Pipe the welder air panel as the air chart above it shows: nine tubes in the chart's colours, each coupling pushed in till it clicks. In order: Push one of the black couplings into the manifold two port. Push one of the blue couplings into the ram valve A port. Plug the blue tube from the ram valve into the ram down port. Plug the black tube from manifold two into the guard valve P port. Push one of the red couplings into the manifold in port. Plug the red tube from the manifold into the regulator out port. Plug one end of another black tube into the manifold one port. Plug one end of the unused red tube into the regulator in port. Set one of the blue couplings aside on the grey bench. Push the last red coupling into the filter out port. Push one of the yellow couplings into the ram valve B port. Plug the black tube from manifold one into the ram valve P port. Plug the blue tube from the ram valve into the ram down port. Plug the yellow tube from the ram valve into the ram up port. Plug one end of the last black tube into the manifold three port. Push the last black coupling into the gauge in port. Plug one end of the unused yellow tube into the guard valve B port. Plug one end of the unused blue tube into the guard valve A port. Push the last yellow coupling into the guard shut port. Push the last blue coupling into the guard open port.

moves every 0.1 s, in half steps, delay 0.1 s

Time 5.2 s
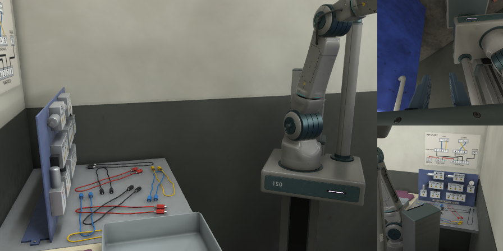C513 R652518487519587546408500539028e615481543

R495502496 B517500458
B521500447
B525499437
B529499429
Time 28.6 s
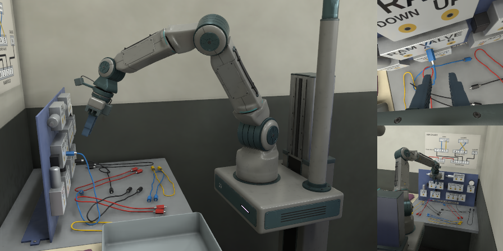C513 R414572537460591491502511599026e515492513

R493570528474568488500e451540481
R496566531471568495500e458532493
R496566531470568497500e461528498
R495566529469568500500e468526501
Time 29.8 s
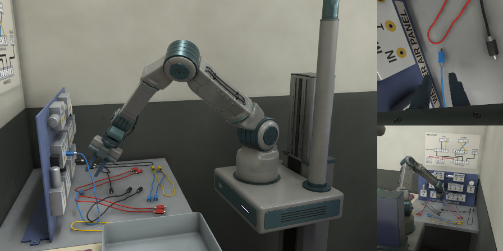C513 R410613555445583500583555492026e494510509

R499506503499506503500
hold
hold
R490514499501500502500
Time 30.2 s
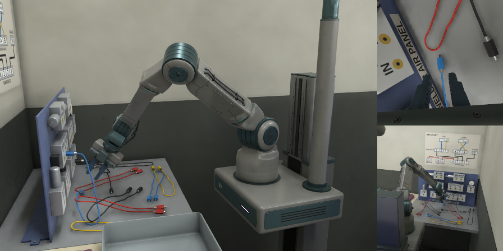C513 R410615556443582504580557483026e494512508

R478530499
R467544499501502502500
R465546500
R469542500501500502500
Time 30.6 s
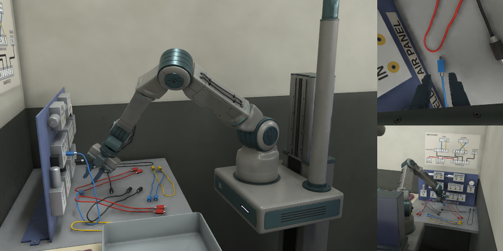C513 R406621556442581505580558483026e489517507

R475534501
R479528501
R484522501
R491512501
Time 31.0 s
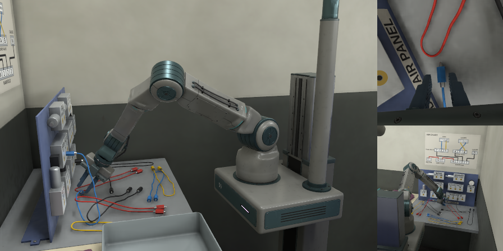C513 R400629556441581505579558484026e484525507

hold
R500500500
hold
hold
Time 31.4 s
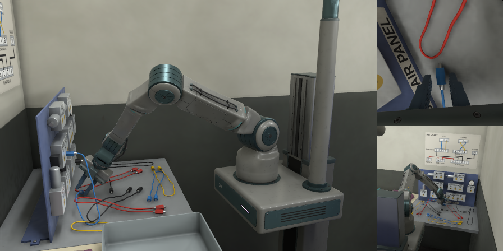C513 R399630556441581505579559484026e482527507

R500500504
hold
R500500504
hold
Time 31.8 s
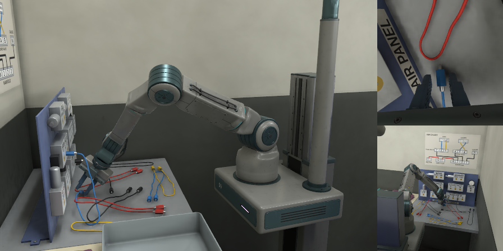C513 R399631557441581505579559484026e482527508

hold
hold
R500500500500500500474
hold
hold
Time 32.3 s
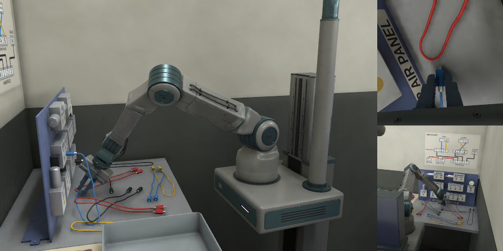C513 R399631557441581505579559484013e482527508

hold
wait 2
R504494500
R511482498
R513474499
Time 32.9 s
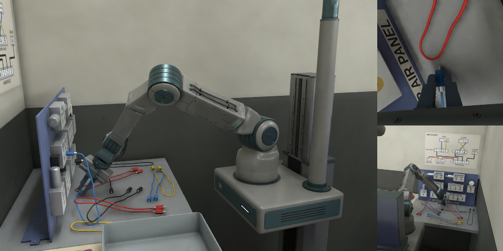C513 R399630557441581505579559484012e482526508

R514472500
R512478500
hold
hold
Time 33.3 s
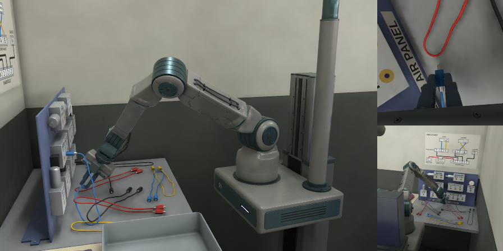C513 R402625557441581505579559484013e486521508

hold
hold
R505478492504484495500
R508454483510464489500e520468509
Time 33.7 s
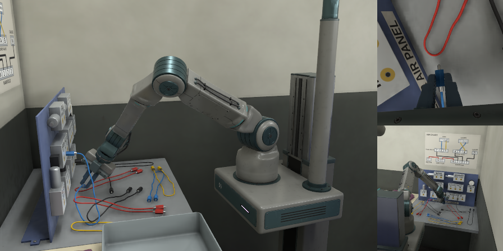C513 R402625557441581505579559484013e486521508

R514430477516446483500e529460508
R517418471521434480500e533458503
R519408470526428481500e538458500
R521404469528426485500e540460496
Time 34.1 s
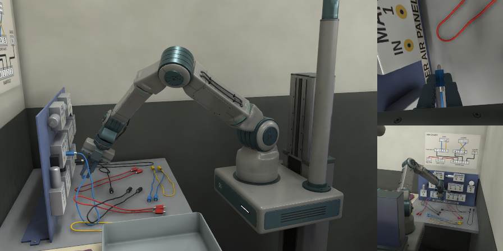C513 R405612552450587495585550520012e492513509

R521404469530426488500e543462494
R519404467532428492500
R519402467534428498500
R519400467533428503500
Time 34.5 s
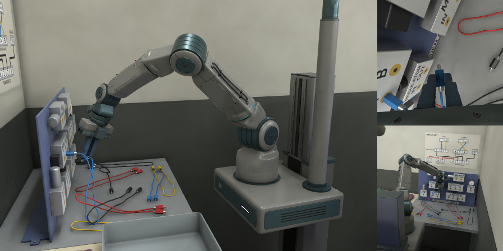C513 R409591545463592492563532570012e501504508

R519398467531428509500
R519398467532428513500e569452514
R519398467529428517500e573450523
R515404467524434520500e568454533
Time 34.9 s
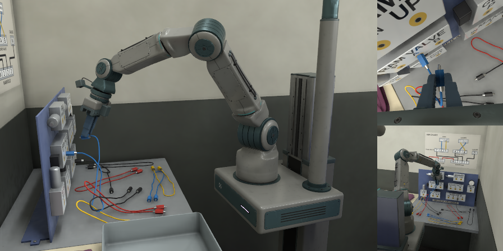C513 R413570538461592494515513598013e515494510

R493440474514454515500
R473480479507474507500
R473502486502490503500
R488500496
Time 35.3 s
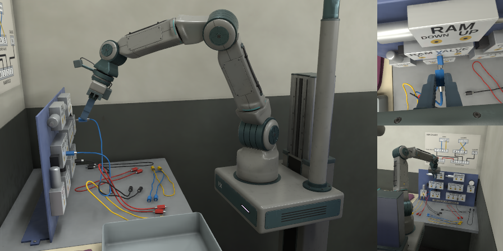C513 R412556532455588490479500598013e522489515

hold
R500500500500500500500
hold
hold
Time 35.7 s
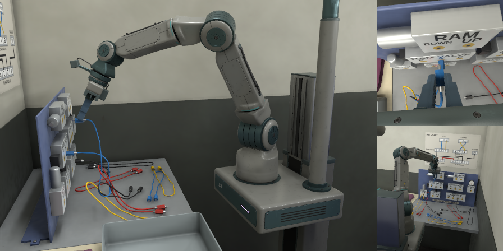C513 R411556532454588489478500598013e521489515

hold
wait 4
R497500499
R485500498
R470500497
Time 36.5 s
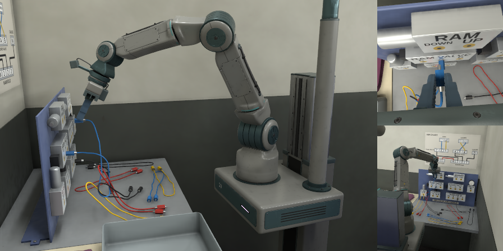C513 R410557532454588489478500598013e521489514

R465500496
R470500493
R475498494
R478500495
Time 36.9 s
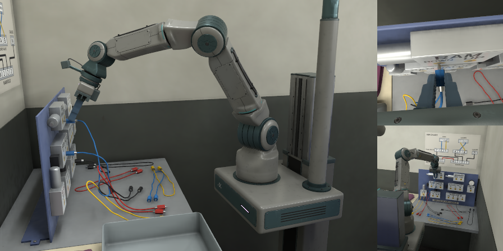C513 R404557531454588489478500598013e515492513

R474500492499500503500
R471500492
R472500493
R483500496
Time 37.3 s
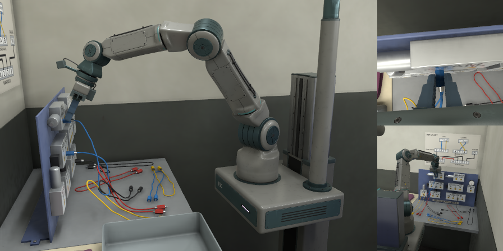C513 R402556530455589490478500598012e511495513

R489500497
R497500499
R503500501
R504500500
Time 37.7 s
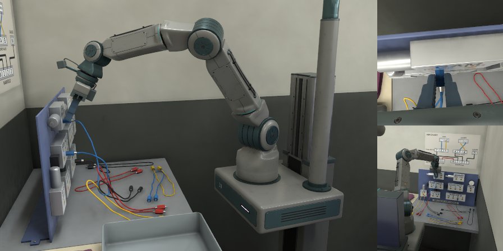C513 R402556530454588490478500598012e512494513

R504500500
hold
hold
R504500500501500497516
hold
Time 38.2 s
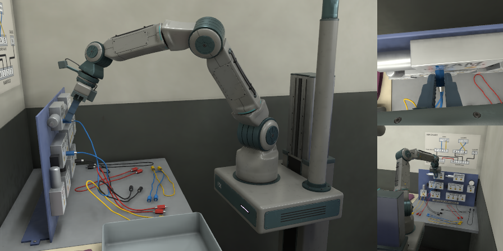C513 R402557530453588490478500598012e513493513

R504500500500500500500
hold
hold
hold
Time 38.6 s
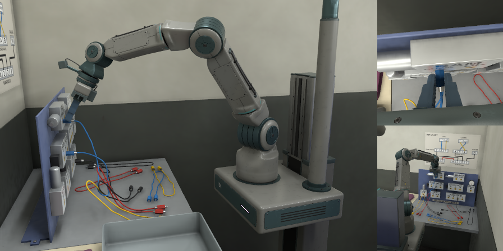C513 R402557530452587490479500598012e514493513

hold
hold
R507488503
R520464506500498500500e518488503
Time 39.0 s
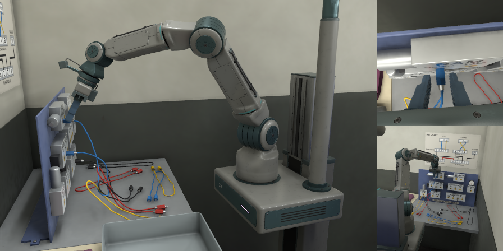C513 R402556530453588490478500598028e514493513

R530464526500482500500
R533490557500456500500
R528520584500434500500
R526538595498422501500
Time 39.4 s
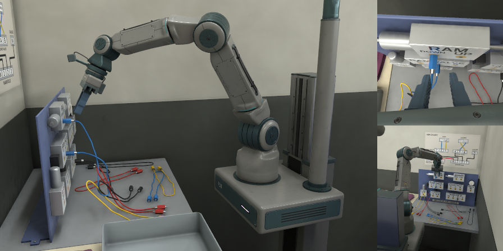C513 R409552538456588480458500591028e517490519

R523550591498420501500
R522554592498418501500e423542569
R523554594498418501500
R523554594500418500500
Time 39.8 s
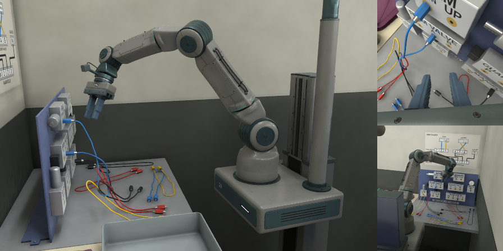C513 R414563558475587458414500551028e504494536

R525556593498418501500
R524562589498420501500
R521574572498432501500
R518586545500450500500e456562535
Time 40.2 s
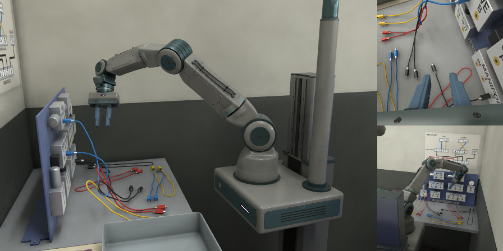C513 R419575577503587450400500495028e489508554

R513596518500470500500e468546508
R509600495500486500500e476532496
R508590486e484520489
R505572485
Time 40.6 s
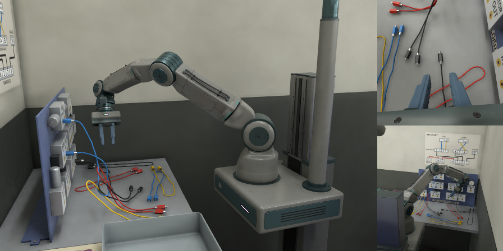C513 R422595580513586451403500475028e481519558

R503548489
R501522494
hold
hold
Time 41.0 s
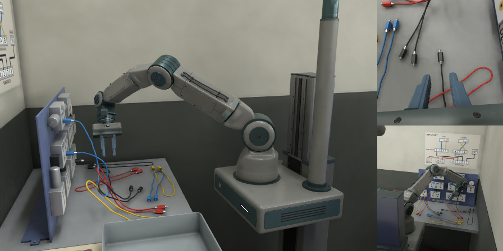C513 R422604578513586451403500475028e479522557

hold
R503518489
R505540478503500501500
R507560465
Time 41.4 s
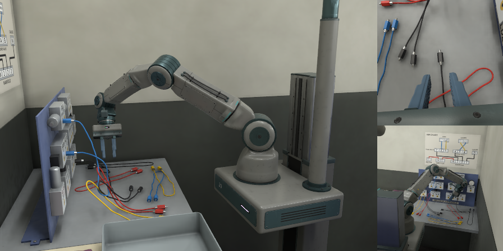C513 R423606577512586451403500475028e479521556

R509570457
R511574453e487516471
R513568457e488516470
R510560463
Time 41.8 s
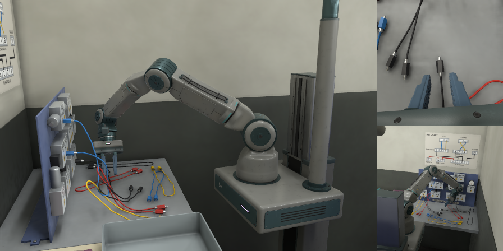C513 R424621568512587452403500475028e477524552

R508552471
R504540483
R503528493
R502514499
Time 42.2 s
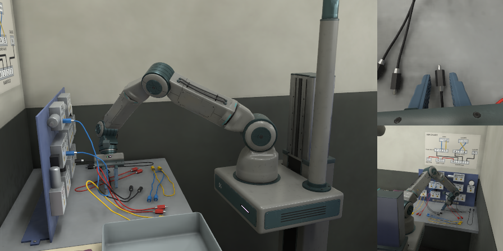C513 R426631563512587452403500475028e475527549

R500504500
hold
hold
R500500500500500500472
hold
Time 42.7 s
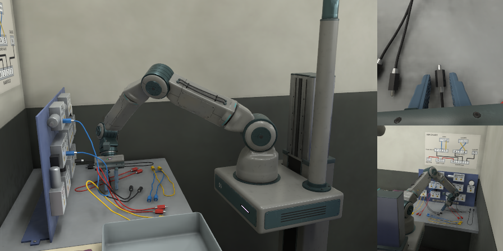C513 R426633562512587452403500475028e474528549

hold
hold
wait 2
R499486503500502500500
R495460508500504500500
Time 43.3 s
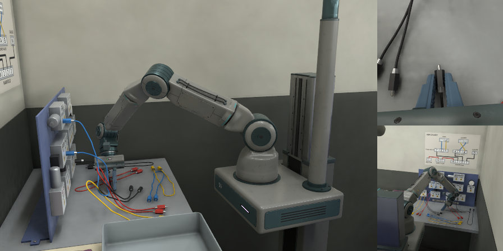C513 R426633562512587452403500475014e474528549

R490434514500520500500
R479420515500548500500e531448493
R472418515500570500500e538440486
R468420513500580500500e543438483
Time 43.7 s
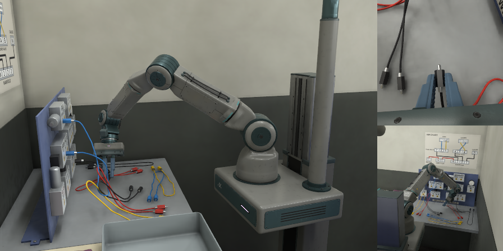C513 R423618565500587451400500500014e479521549

R467422516500582500500e546440476
R467422516500582500500e547444469
R466424514498582501500e547448462
R466424514500582500500
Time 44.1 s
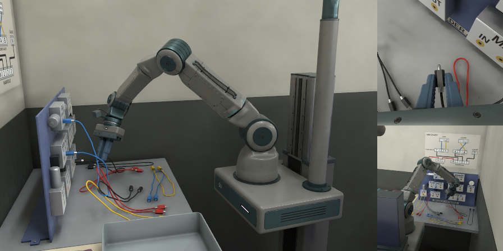C513 R416602568472587459418500557014e488508543

R467424516500582500500
R466424514500582500500
R463444509500568500500
R454476498500542500500e492514460
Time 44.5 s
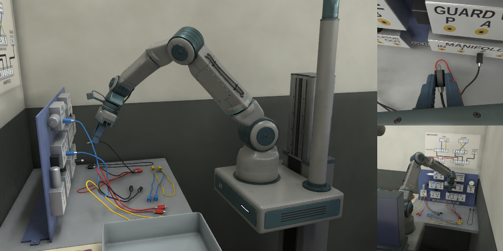C513 R408586572454587482464500593014e498499534

R457500496500520500500
R477504498
hold
hold
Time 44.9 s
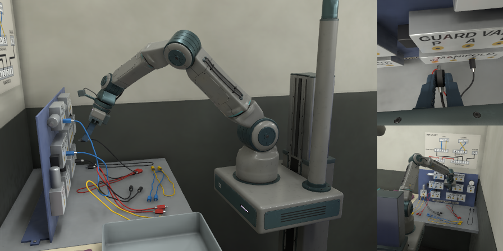C513 R402585571452587489478500597014e496502528

hold
hold
hold
R483502496
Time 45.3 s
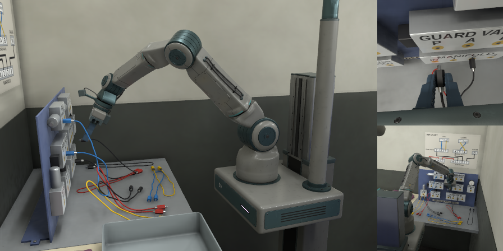C513 R402585571452587489478500597014e496502528

R470502493500502500500
R464502492
R470500493
R474500492
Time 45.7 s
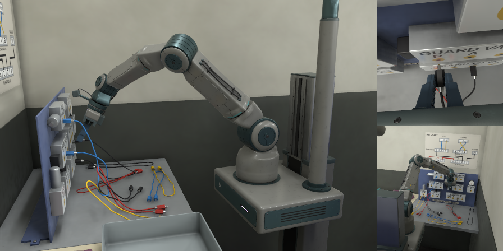C513 R396585570452587489478500598014e493505528

R477500493
R472502493
R470502493
R472502493
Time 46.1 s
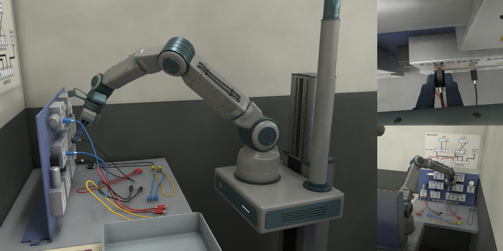C513 R393585569453587489478500598014e490508528

hold
R489502497
R497502499
R500502500
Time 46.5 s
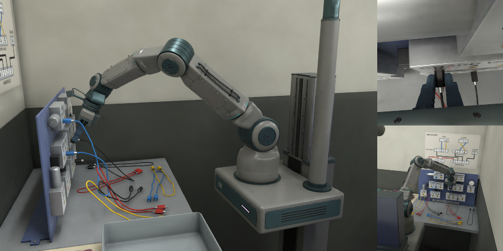C513 R393585569453588490478500598014e489508528

R503502501
hold
hold
R502502499500498500514
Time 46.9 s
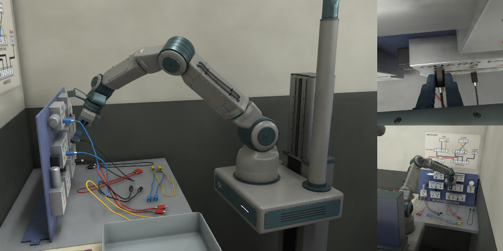C513 R393585569451587490479500598014e491507528

hold
hold
hold
R503496501
R514478503e510490494
